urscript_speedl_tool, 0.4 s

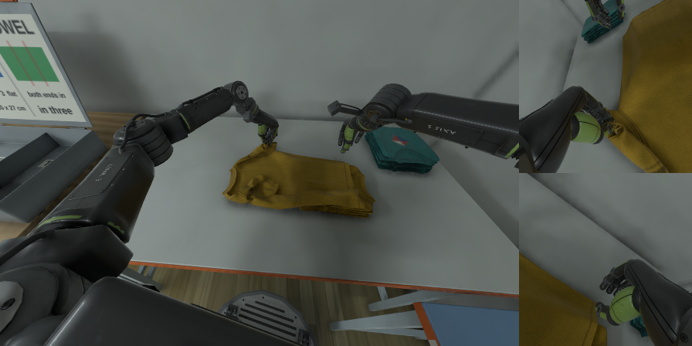R 285 371 467, 1 100 -1, 21 1 98, 22, tips 15 29 124, 21 66 125, 4 67 125, -12 67 122, -28 69 109. L 32 420 553, 1 100 0, -97 1 -25, 0, tips 15 -40 125, 21 -52 126, 5 -51 126, -12 -47 121, -28 -49 109. Base. Camera 460, 0 73 68, 100 0 0

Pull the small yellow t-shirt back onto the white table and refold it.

speedl(in_tool([-0.015, 0.029, 0.075, 0.03, -0.01, -0.03]), a=5) # right
rq_move(215) # right
set_thumb([0.000, 0.004, 0.000]) # right
set_index([0.000, -0.004, 0.000]) # right
set_middle([0.000, -0.004, 0.000]) # right
set_ring([0.000, 0.000, 0.000]) # right
set_little([0.000, 0.000, 0.000]) # right
speedl(in_tool([0.000, 0.000, 0.000, 0.00, 0.00, 0.00]), a=5) # left
rq_move(255) # left
set_thumb([0.000, 0.000, 0.000]) # left
set_index([0.000, 0.000, 0.000]) # left
set_middle([0.000, 0.000, 0.000]) # left
set_ring([0.000, 0.000, 0.000]) # left
set_little([0.000, 0.000, 0.000]) # left
set_base([0.000, 0.000, 0.000])
